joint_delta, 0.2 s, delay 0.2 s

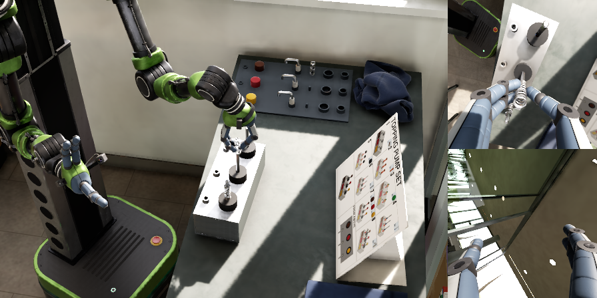R joints 21 -18 142 3 -30 -3, 491 -375 532, 68 -24 69, -65 24 72, 126, tips 0 -75 146, 12 74 147, -12 74 147. L joints -19 19 108 -28 -99 -141, 567 108 243, -3 -2 -100, 85 52 -4, 8, tips 0 14 145, 12 -11 146, -12 -12 147. Torso joints 695. Base. Camera 1275 -983 1551, -40 58 -71, 84 55 -3

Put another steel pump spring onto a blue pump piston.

Rt500500500i500500500m500500500 L500495497501508504492t500493497i500505498m500507498 B500500500
